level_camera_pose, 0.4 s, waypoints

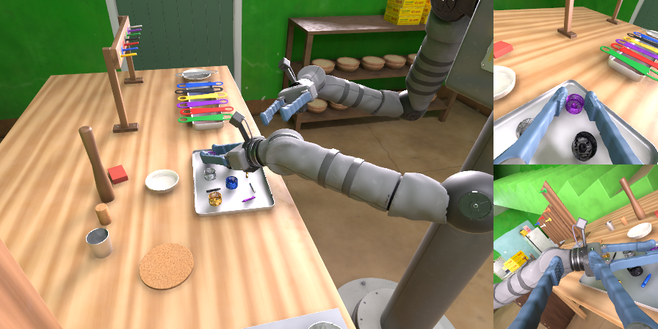R 79 365 691, -50 0 -87, -76 47 44, 43. L -84 481 688, -70 43 57, 63 0 77, 29. Camera 1308, 1 60 80, 100 -2 0
R520591423450500413424547544043 L479620422430543557563500577029

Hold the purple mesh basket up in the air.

R520591423450500413424547544044 L479617422430543557563500577026
